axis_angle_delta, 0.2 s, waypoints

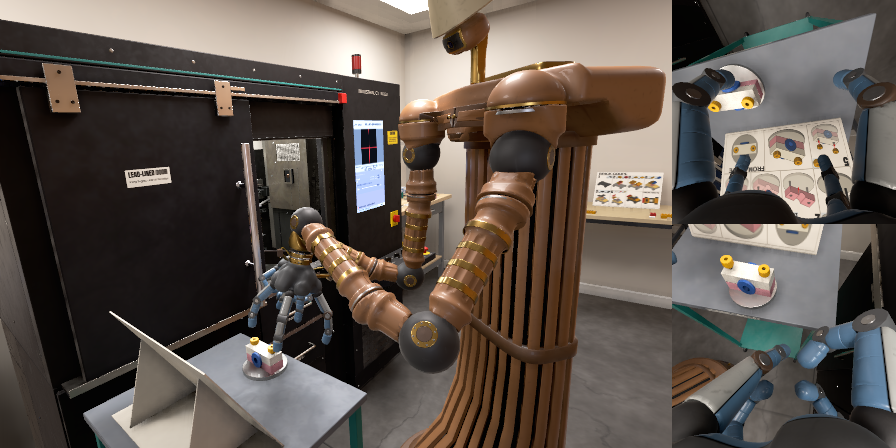R 610 -251 958, 47 53 -70, 20 -84 -50, 14, tips 0 0 179, 35 0 132, 0 34 132, -34 0 132. L 606 55 1023, 24 6 -97, -90 38 -20, 178, tips 0 99 179, 99 0 179, 0 -99 179, -99 0 179. Base. Camera 665 937 1492, -22 -95 -22, -97 23 -5

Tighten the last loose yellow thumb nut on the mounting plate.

right position: 0.0 0.0 0.0; gripper: 1.5; thumb: 0.0 0.0 0.0; index: 0.0 0.0 0.0; middle: 0.0 0.0 0.0; ring: 0.0 0.0 0.0
left position: 0.7 -1.0 -0.2; rotation: -0.14 0.04 0.99 17.2; gripper: 16.3; thumb: 0.0 -0.6 0.0; index: -1.1 0.0 0.0; middle: 0.0 1.1 0.0; ring: 1.1 0.0 0.0
base: 0.0 0.0 0.0
